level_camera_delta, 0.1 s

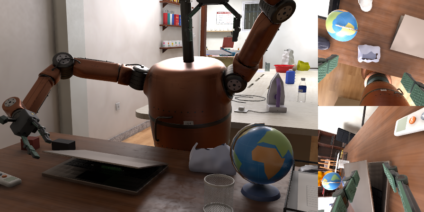R -429 385 1193, 61 39 -69, -61 78 -10, 60. L 171 11 1137, 0 100 0, -91 0 41, 138. Camera 476, 0 19 98, 100 0 0

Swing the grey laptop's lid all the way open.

R519502492500499501500 L500500500
